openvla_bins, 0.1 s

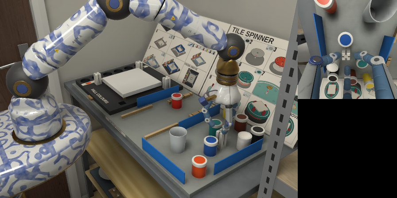R 224 79 953, 2 87 49, -11 -49 87, 39, tips 0 -28 147, 24 14 146, -24 14 146. Base. Camera 644, -3 -87 -49

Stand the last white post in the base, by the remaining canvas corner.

128 135 130 128 128 128 71 128 128 128 128 128 128 128 128 128 128 128 128
